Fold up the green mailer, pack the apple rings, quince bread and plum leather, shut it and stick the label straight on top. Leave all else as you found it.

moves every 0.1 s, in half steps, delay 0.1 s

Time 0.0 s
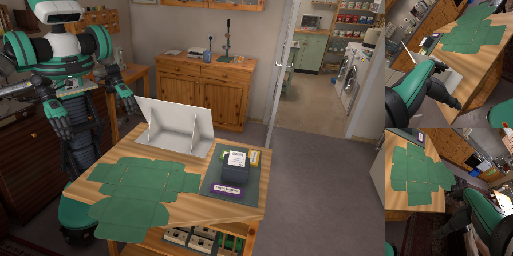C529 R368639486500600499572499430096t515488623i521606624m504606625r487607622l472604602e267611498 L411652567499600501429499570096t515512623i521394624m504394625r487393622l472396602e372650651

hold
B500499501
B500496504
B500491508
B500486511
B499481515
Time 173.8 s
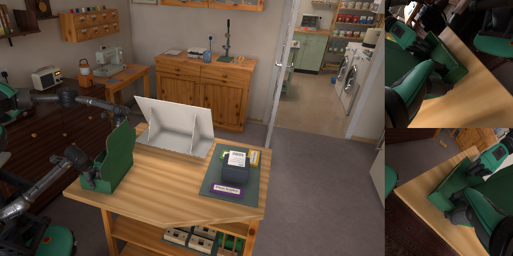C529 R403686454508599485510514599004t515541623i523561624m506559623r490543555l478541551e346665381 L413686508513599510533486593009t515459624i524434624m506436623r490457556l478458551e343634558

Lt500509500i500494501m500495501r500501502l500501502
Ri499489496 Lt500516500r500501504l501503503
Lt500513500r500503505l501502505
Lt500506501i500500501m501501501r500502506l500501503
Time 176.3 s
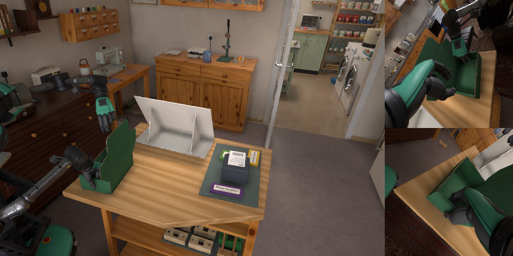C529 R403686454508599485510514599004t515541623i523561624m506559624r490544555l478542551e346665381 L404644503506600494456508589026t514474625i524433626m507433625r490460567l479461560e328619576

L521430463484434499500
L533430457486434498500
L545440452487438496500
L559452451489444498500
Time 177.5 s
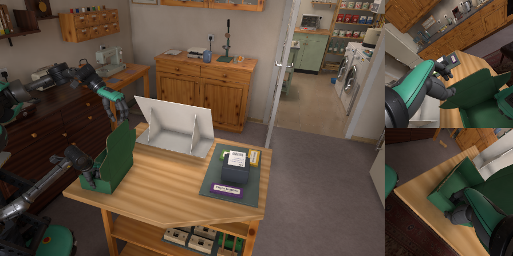C529 R403686454508599485510514599004t515541623i522561624m506559624r490543555l478542551e346665381 L428621483517597485405520522026t514474625i524433626m507433625r490460567l479461560e341603557

L504508501
L506512500
L508522500
L510530498
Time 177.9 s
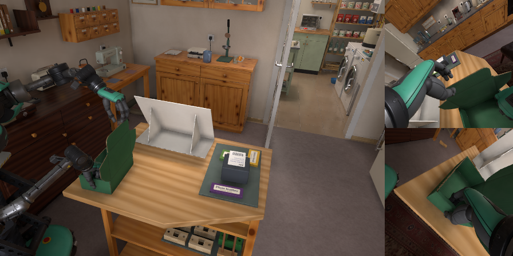C529 R403686454508599485510514599004t515541623i522561624m506559624r490543555l478542551e346665381 L428622483518597485405521522026t514474625i524433626m507433625r490460567l479461560e341603557

L511534497
L511530497
L510524498
L506518500
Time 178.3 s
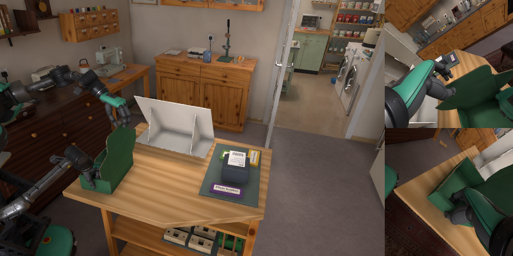C529 R403686454508599485510514599004t515541623i522561624m506559624r490543555l478542551e346665381 L430628483518597485405520522026t514474625i524433626m507433625r490460567l479461560e342606557

hold
hold
hold
Lt501493500i500506500m500505500
hold
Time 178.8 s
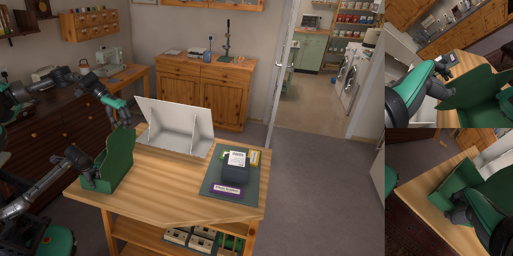C529 R403686454508599485510514599004t515541623i522561624m506559624r490543555l478542551e346665381 L430629483518597485405520522023t515472625i524434626m507434625r490460567l479461560e342606557

Rt501527486m500492497 Lt500494500i500506500m500505500
Lt500494500i500506500m500505500
L503504500t500495500i500506500m500505500
Lt500494500i500506500m500505500
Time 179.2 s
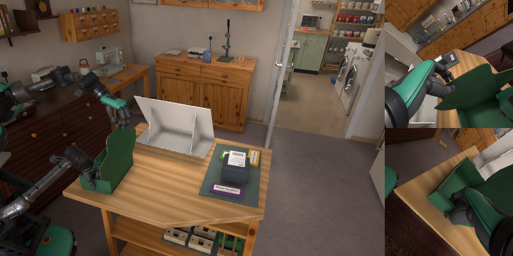C529 R403686454508599485510514599004t515541623i522561624m506559624r490543555l478542551e346665381 L430629483518597485405521522010t515465625i524441626m507440625r490460567l479461560e342606557

Lt500494500i500506500m500505500
Lt500494500i500506500m500505500
Lt500498499i500502499m500505500
Lt501491496i499506497m499503498
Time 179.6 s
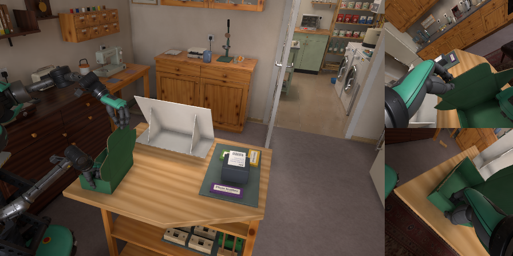C529 R403686454508599485510514599004t515541623i522561624m506559624r490543555l478542551e346665381 L430629483518597485405521522001t515461626i525446627m507446626r490460567l479461560e342606557

Lt502478490i497512494m499507495r500500497l500499498
Lt504465483i496515493m499511493l501500497
Lt505463481i495516491m499512493r500500497l501499497
Lt504465482r500500497l501499498
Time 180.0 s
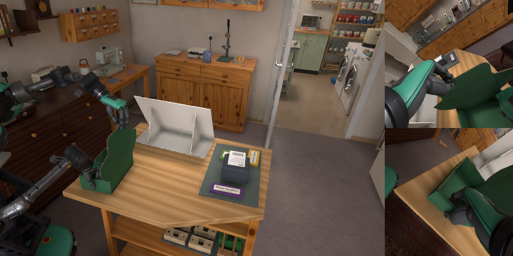C529 R403686454508599485510514599004t515541623i522561624m506559624r490543555l478542551e346665381 L430629483517597485404520522000t515459624i525447626m507447624r490460564l479461557e342606557

L499502501500500497500t504466483i493518492r500500497l501499498
L494502503498500496500i493518492r500500497l500500498
L485504505497500492500r500500497l500500498
L476506508497500486500
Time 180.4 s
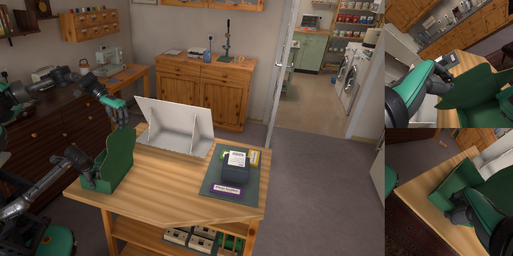C529 R403686454508599485510514599004t515541623i522561624m506559624r490544555l478542551e346665381 L429629483521597485405524521000t515458624i524446626m505446625r490460560l479460554e341607559

L468508508495500482500t505468483i495519490m500514492r500499497l500499498e470504543
Rt501527487i499487495 L465508511497500480500e467504543
L466510510496500477500e467512543
L471512508493500472500r500499498l500499499e470516538
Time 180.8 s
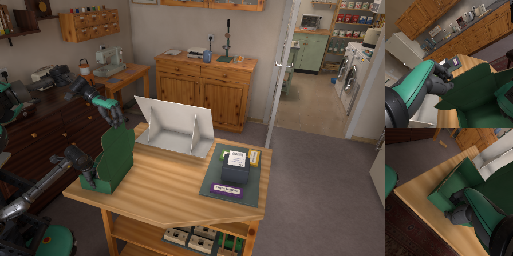C529 R403686454508599485510514599004t515541623i523561624m506559624r490544555l478542551e346666381 L423630484533593483409536520000t515458624i525447626m503446625r490459558l478459552e336608566

L478514506491502469500
L485514505490502466500
L489516503492500465500t504468483i494520491r500498499
L490518502492500462500
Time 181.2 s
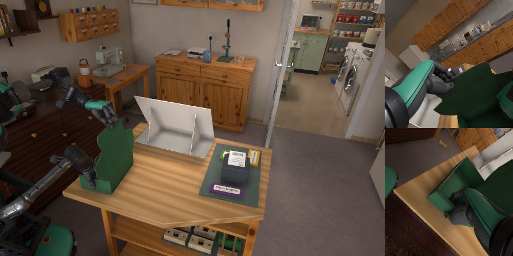C529 R403686454508599485510514599004t515541623i523561624m506559624r490544555l478542551e346665381 L419631485556580477422560518000t515458624i525446626m503446625r490458556l478458551e329616575

L494522500492500462500
L499524501490500464500t505469484i495522489m502516491
L501528501490500464500e490556507
L503530500492500465500
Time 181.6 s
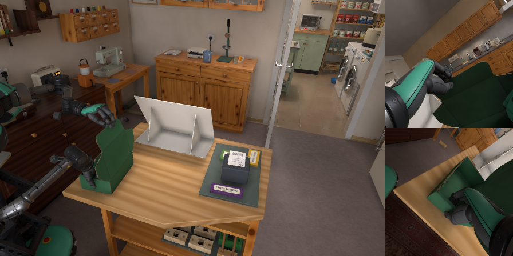C529 R403686454508599485510514599004t515541623i523561624m506559624r490544555l478542551e346665381 L417632486575560473441579513000t515457624i523445626m505445625r490457556l478458551e327627578

L504530498493500472500
L507526498494502480500t504471485i495523489m500516491
hold
L508518497498500496500
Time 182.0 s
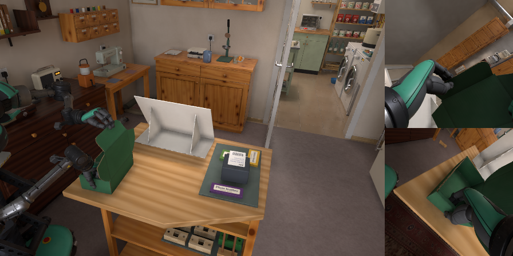C529 R403686454508599485510514599004t515541623i523561624m506559624r490544555l478542551e346665381 L417634486583547470454588511000t515457624i524445626m506445625r490457556l478458551e325634578

L508514497500500500500
hold
hold
L506514497
L506518497500500497500
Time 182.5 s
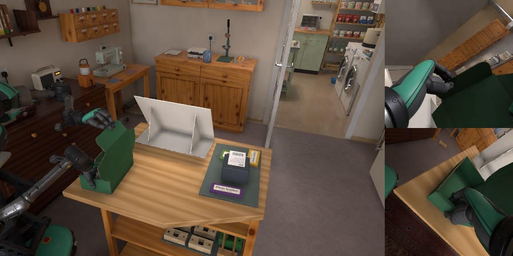C529 R403686454508599485510514599004t515541623i523561624m506559624r490544555l478542551e346665381 L418634486584546470455589510000t515457624i524445626m506445625r490457556l478458551e325635578

L506522497498500493500
L507530498495500485500
L507538498494500475500
L510548498492500471500e502546486
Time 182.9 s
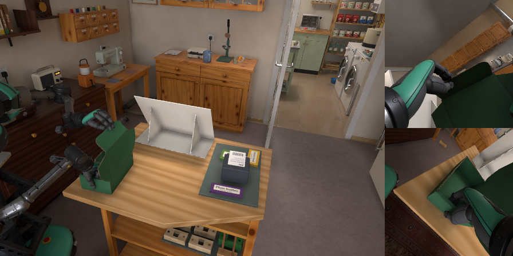C529 R403686454508599485510514599004t515541623i523561624m506559624r490544555l478542551e346665381 L417635486587540470461592509000t515457624i525445626m506445625r490457556l478458551e325638577

L511552500493500469500
L516552498493500472500
Rt501526487i498486494 L517552497494500475500
L517548497495500482500
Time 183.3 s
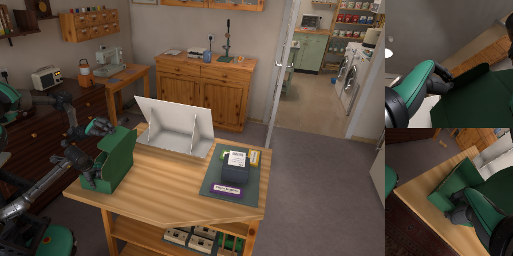C529 R403686454508599485510514599004t515541623i523561624m506559624r490544555l478542551e346666381 L418642486593518468482598504000t515457624i524446626m506446625r490457556l478458551e325648574

L517544497497500489500
L516534498t503469484i494522489m499514493
L513528498500498497500
hold
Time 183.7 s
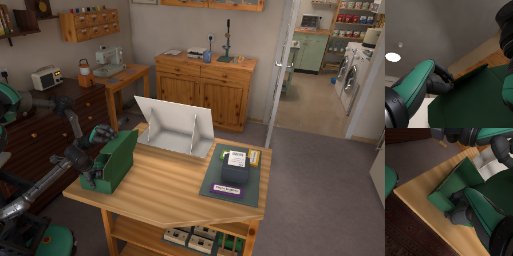C529 R403686454508599485510514599004t515541623i523561623m506559624r490544555l478542551e346665381 L420647485594507467493600501000t514459624i524447626m505446624r490457556l478458551e327653570

hold
hold
L510518501
L511522500
L516528498500500503500
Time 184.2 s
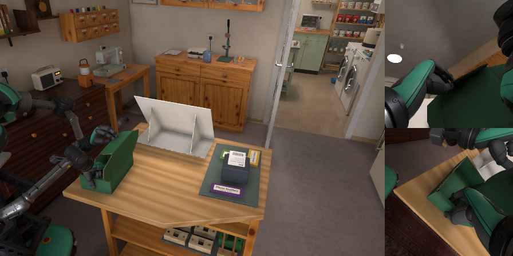C529 R403686454508599485510514599004t515541623i523561623m506559624r490544555l478542551e346665381 L421648485594505467496600501000t514459624i524447626m504446624r490457556l478458551e328654568

L517532497500500500500
L517532497
Rm500493498 L513530498500498503500
L510528498
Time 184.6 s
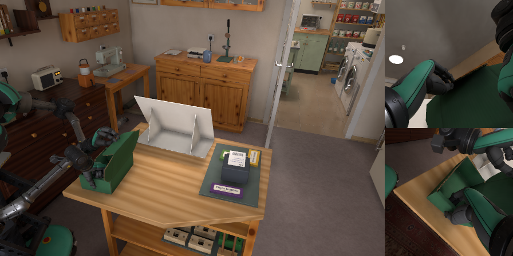C529 R403686454508599485510514599004t515541623i523561623m506559624r490544555l478542551e346665381 L422650484594501467499600500000t514459625i524447626m504445625r490457556l478458551e329655567

hold
hold
hold
L506520500502500510500t502483493i497511495m501508496
L503518500503500511500t501500500i500501500m500501500
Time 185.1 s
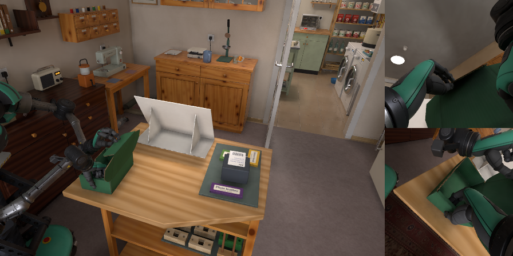C529 R403686454508599485510514599004t515541623i523561623m506559624r490544555l478542551e346665381 L423650484595500468500600500000t513460625i524447626m504445625r490457556l478458551e329656566

L499512501503500514500t500501500i500499500m500499500
L494502503503500514500t500501500i500499500m499499500
L492492503503500511500t500501499i500499499m499499499
L492490503503500511500t500502499i500499499m500498499
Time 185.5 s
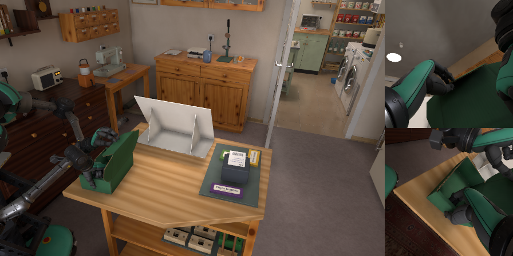C529 R403686454508599485510514599004t515541623i523561623m506559624r490544555l478542551e346666381 L421650485594507467493600501004t514462625i524443626m504442625r490457556l478458551e328655568

L492488503502498510500t500509500i500492499m501491500r500502504l501502502
L492486503502498510500t501513500i499487498m501483500l500501503
L490486502502500510500t501511500i500485498m502483500r500502507l501502505
L489486503503500511500i499489499m501493501r500500504l500501503e494476519
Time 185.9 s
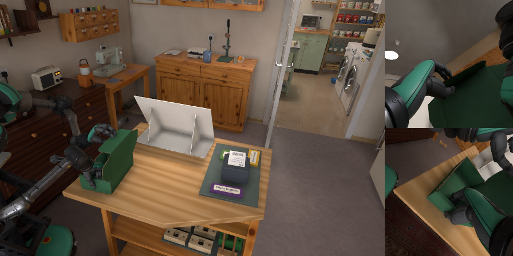C529 R403686454508599485510514599004t515541623i523561623m506559624r490544555l478542551e346666381 L419647485594514468486599503026t514472624i523432625m505429625r490459559l478459554e325653571

L490482505503500511500m501502501r500500504
L492480503503500514500i500501500m500506500l500500502
L492478503505500515500i501505501m500505500r500500502
L487474505503500517500i501506501r500500502
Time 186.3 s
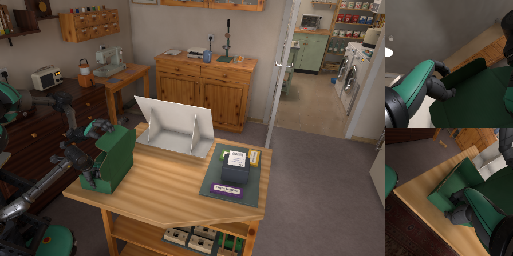C529 R403686454508599485510514599004t515541623i523561623m506559624r490544555l478542551e346666381 L416643486592523469478597505034t514476624i523426624m506429625r490459564l478460557e324649575

L476470505505500521500r500501501l500500501
L462468508506500525500r500501501
L454468511508500527500l501500501
L454472511506500525500
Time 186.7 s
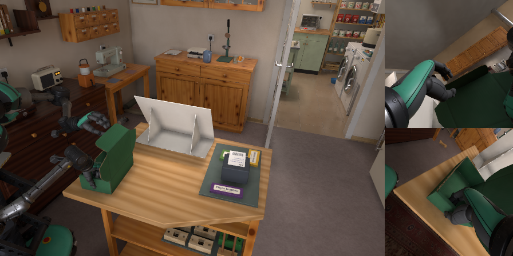C529 R403686454508599485510514599004t515541623i523561623m506559624r490544555l478542551e346666381 L410637487588538470463593508030t514476624i524431625m506431625r490460566l478460558e321642579

L465482508505500521500
L477490504503500514500l500501501
L490498502502500507500
hold
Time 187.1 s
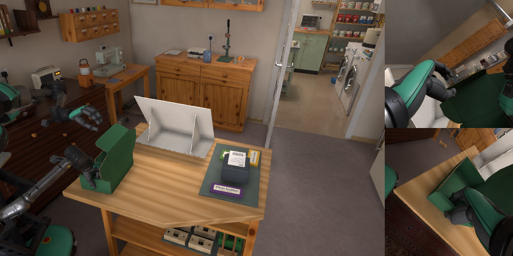C529 R403686454508599485510514599004t515541623i523561623m506559624r490544555l478542551e346666381 L402633489582549471452587511030t514476624i524431625m506431625r490460566l479461559e316635584

hold
hold
R501510499 L500502514501502501500e485484510
R501504499 L497502533e464478521
R501490499 L489500564506500503500
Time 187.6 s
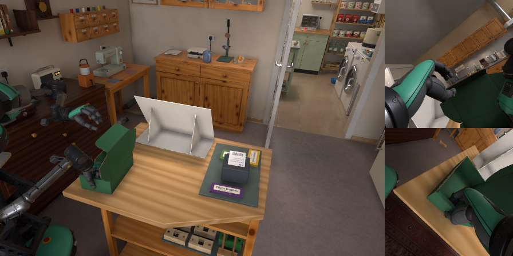C529 R403686454508599485510514599004t515541623i523561623m506559624r490543555l478542551e347665381 L402633491582550471451586512030t514476624i524431625m506431625r490460566l479461560e313633586

R499474499 L483500585509500503500
R497458500 L478496603511502502500
R494450497t501525488i498485494m499491496 L475496608511502502500
R490442493500498500500 L474496610511502502500
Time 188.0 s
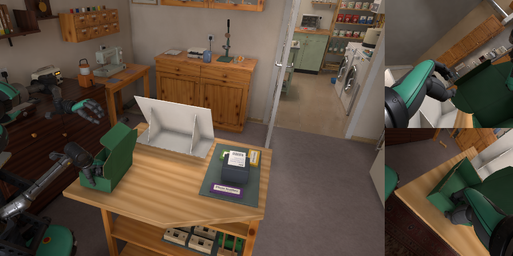C529 R403681453507599485510514598004t515541623i523561623m507560625r490543556l478542551e348664381 L399632506581553473450585516030t514476624i524431625m506431625r490460566l479461560e297629592

R484436488500494500500 L468498607510502501500
R478428482500492500500 L462498605510504501500
R472426480500492500500 L455498603510506501500
R471426478500492500500e514464485 L448496599510506501500
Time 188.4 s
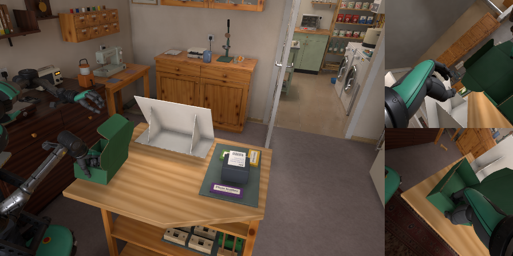C529 R400668451508599485507514599004t514541623i523561623m506559625r490543556l478542551e350659380 L393631528580555476450583524030t514476624i524431625m506431625r490460566l479461560e272623593

R471426478501492501500e513452477 L441498595508506500500
R470426477501492501500e512446476 L435500590507508498500e408580461
R470426477500490500500e509440473 L431498589507510498500
R470426477500490500500e506432470 L429498584507512498500
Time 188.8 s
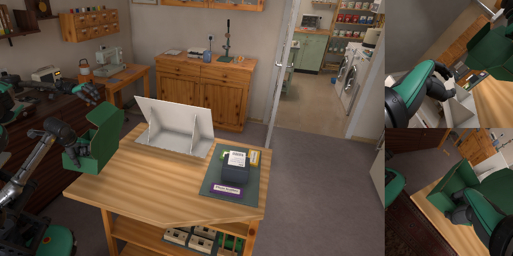C529 R394652447509599486501514599004t514541623i523561623m506559625r490543556l478542551e352651376 L380629548579556476451582531030t514476624i524431625m506431625r490460566l479461560e250632587

R470424477501490501500e503426467 L433498577506512497500
R470426477501492501500e502432474 L448498558506508497500
R472432480500492503500e501440482 L467500541504506498500
R480448484e500452489 L485500522
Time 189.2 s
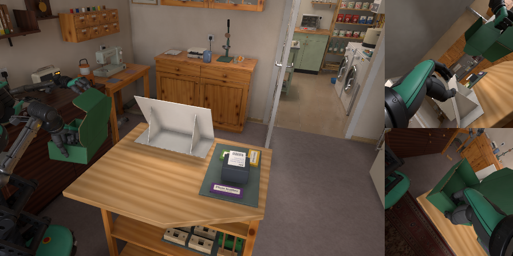C529 R387635442510599487494514599004t514541623i523561623m506559625r490543556l478542551e353635369 L366629564578556473455581538030t514476624i524431625m506431625r490460566l479461560e239644578

R487466488500496500500e497466489
R493484493
hold
R500502500501500501500
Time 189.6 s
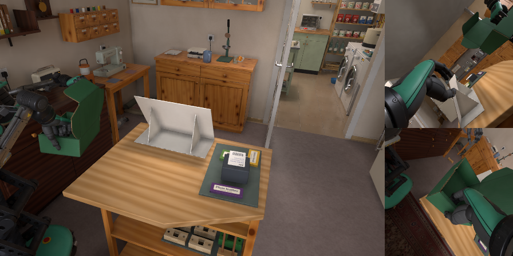C529 R384628439510599486491515599004t514541623i523561623m506559625r490543556l478542551e352630367 L365628566578556472456581539030t514476624i524431625m506431625r490460566l479461560e239644577

hold
hold
hold
L499502499
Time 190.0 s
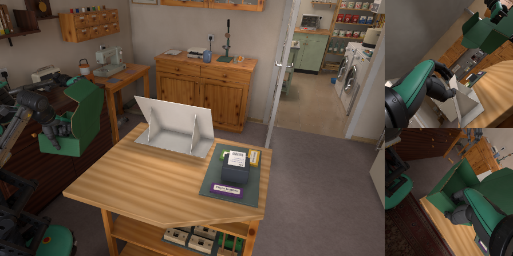C529 R384628440510599487491514599004t514541623i523561623m506559625r490543556l478542551e352631367 L365628566578556472456581539030t514476624i524431625m506431625r490460566l479461560e239644577

R499500501 L499500499
L497500500
hold
hold
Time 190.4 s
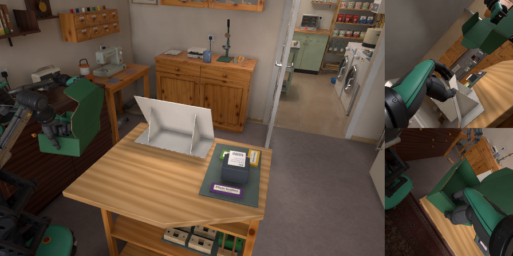C529 R384628440510599487491514599004t514541623i523561623m506559625r490543556l478542551e353630368 L365628566578556472456581539030t514476624i524431625m506431625r490460566l479461560e239644577

Rt502525488
R499498499501500499500
R499488499501500496500
R499472499501500493500
R499452501500500489500e506460505
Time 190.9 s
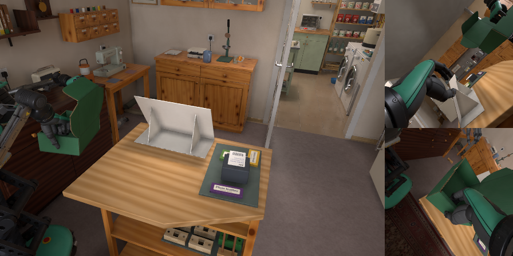C529 R384625439512598487491514599004t514541623i523561623m506559625r490543556l478542551e353629368 L365628566578556472456581539030t514476624i524431625m506431625r490460566l479461560e239644577

R497436500500500486500e503444503
R497426500499500483500e502440504
R497426500499500483500e499438504
R497428500501500484500e499444507
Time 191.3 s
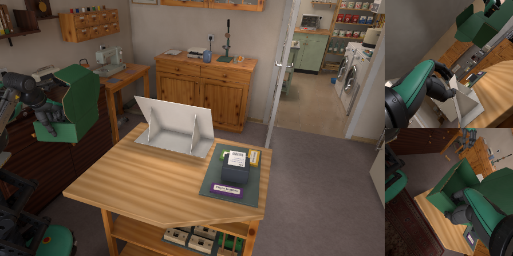C529 R384612440522597486493515599004t514541623i523561623m506559625r490543556l478542551e353621368 L364628566578556472456581539030t514476624i524431625m506431625r490460566l479461560e239643577

R497440500501500487500e500452511
R497458500501500490500t503524489m500490495e503468514
R499478499501500493500
R500492500
